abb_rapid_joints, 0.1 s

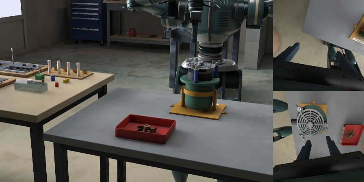R joints 102 22 -82 96 -78 101 -22, 429 -45 332, 0 -1 -100, 99 13 0, 46. L joints 18 110 -7 128 113 -88 33, 299 373 309, 0 0 -100, 0 -100 0, 110. Torso joints 421. Base. Camera 2080 114 599, -93 -23 -29, -24 97 0
T_ROB_R: MoveAbsJ [101.9,21.6,-82.4,95.8,-77.9,101.0,-21.5], vmax, fine, tool0;
T_ROB_R: g_MoveTo 45.6;
T_ROB_L: MoveAbsJ [17.9,110.2,-6.7,127.8,112.5,-87.5,33.1], vmax, fine, tool0;
T_ROB_L: g_MoveTo 110.0;
Set_torso [421.5];
Set_base [0.0,0.0,0.0];

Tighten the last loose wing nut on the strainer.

T_ROB_R: MoveAbsJ [105.8,24.5,-82.8,100.9,-73.0,101.0,-18.6], vmax, fine, tool0;
T_ROB_L: MoveAbsJ [17.8,110.2,-6.5,127.7,112.6,-87.6,33.0], vmax, fine, tool0;
Set_base [0.1,0.0,0.0];
